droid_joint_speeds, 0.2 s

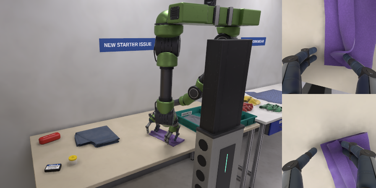R joints -16 20 46 51 -57 77, 547 -3 31, 12 9 -99, 1 -100 -8, 64, tips 0 -40 146, 12 39 147, -12 43 147. L joints -45 -9 84 22 -43 126, 333 -37 32, 16 11 -98, 10 -99 -9, 68, tips 0 46 145, 12 -39 147, -12 -39 147. Torso joints 841. Base. Camera -768 883 815, 83 -49 -28, -51 -86 0

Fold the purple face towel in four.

[-0.08, 0.06, -0.11, 0.12, 0.04, -0.06, 0.43, 0.000, -0.015, 0.000, 0.000, 0.015, 0.000, 0.000, 0.019, -0.005, 0.12, -0.11, 0.11, 0.05, -0.04, -0.15, 0.39, 0.000, 0.012, 0.002, 0.000, -0.017, 0.000, 0.000, -0.017, 0.000, 0.000, 0.000, 0.000, 0.00]
